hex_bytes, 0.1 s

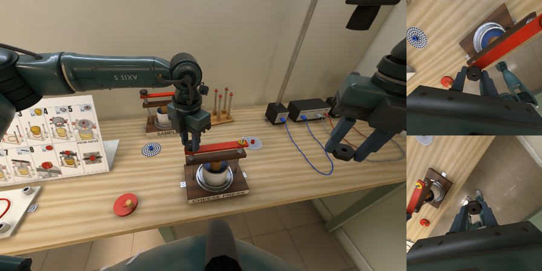R 260 213 199, 0 100 0, 87 0 -49, 34. L -38 330 329, 0 100 0, 76 0 -65, 33. Base. Head 5 42. Camera 545, 0 67 74, 100 0 0

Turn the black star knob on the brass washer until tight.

800800800800800800BAE80080080080080080091C800800800800800
